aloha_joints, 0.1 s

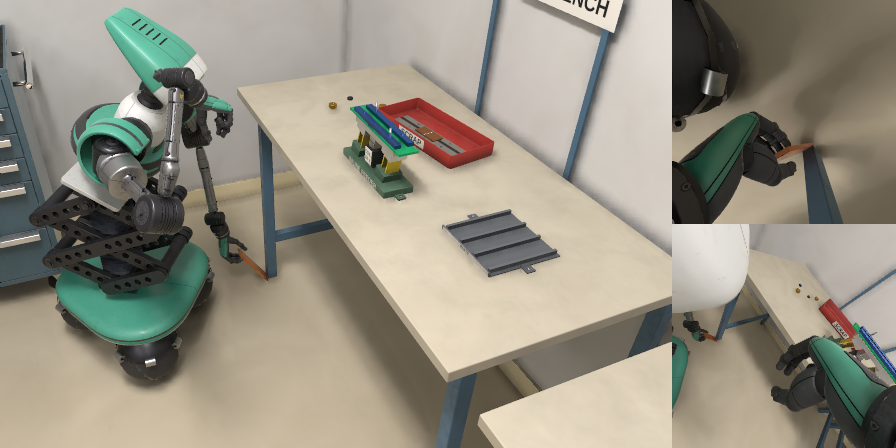R joints 106 45 -18 123 107 -111 19, 413 -149 962, 1 0 -100, 51 86 1, 25, tips 15 27 125, 24 66 126, 6 66 126, -10 40 66, -21 39 60. L joints 23 40 -69 64 164 29 120, 284 357 149, 70 41 -59, 50 32 81, 22, tips 15 -28 125, 21 -65 126, 4 -65 126, -12 -64 122, -28 -67 109. Torso joints 26. Base. Camera 959 -1578 1750, -12 80 -58, 99 16 2
[0.409, 0.701, -1.206, 1.113, 2.854, 0.499, 2.089, 0.22, 0.015, -0.028, 0.125, 0.021, -0.065, 0.126, 0.004, -0.065, 0.126, -0.012, -0.064, 0.122, -0.028, -0.067, 0.109, 1.842, 0.788, -0.320, 2.155, 1.868, -1.937, 0.333, 0.26, 0.015, 0.027, 0.125, 0.024, 0.066, 0.126, 0.006, 0.066, 0.126, -0.010, 0.040, 0.066, -0.021, 0.039, 0.060, 0.026, 0.000, 0.000, 0.000]

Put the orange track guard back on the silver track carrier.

[0.477, 0.715, -1.330, 1.107, 2.868, 0.498, 2.164, 0.22, 0.015, -0.029, 0.125, 0.021, -0.064, 0.126, 0.004, -0.064, 0.125, -0.012, -0.064, 0.121, -0.028, -0.067, 0.109, 1.845, 0.788, -0.320, 2.154, 1.870, -1.938, 0.335, 0.26, 0.015, 0.026, 0.125, 0.024, 0.066, 0.126, 0.006, 0.066, 0.126, -0.010, 0.040, 0.066, -0.021, 0.039, 0.060, 0.025, 0.000, 0.000, 0.000]
